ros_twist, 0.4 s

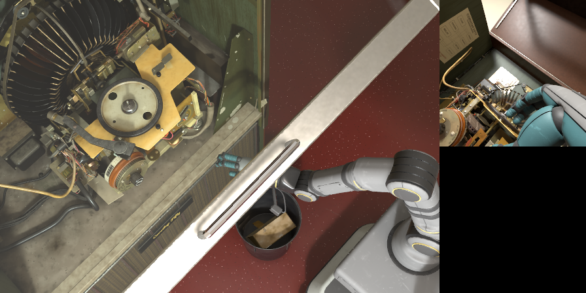R 533 203 915, 70 32 -64, 60 21 77, 39, tips 13 14 104, 18 65 106, 3 65 105. Camera 95 551 2310, 32 -25 -91, -72 -69 -7

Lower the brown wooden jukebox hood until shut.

twist: {linear: {x: -0.044, y: 0.068, z: 0.224}, angular: {x: 0.12, y: -0.48, z: 0.06}}
gripper: {position: 0.039}
thumb: {thumb_x: 0.000, thumb_y: 0.000, thumb_z: 0.000}
index: {index_x: 0.000, index_y: 0.000, index_z: 0.000}
middle: {middle_x: 0.000, middle_y: 0.000, middle_z: 0.000}
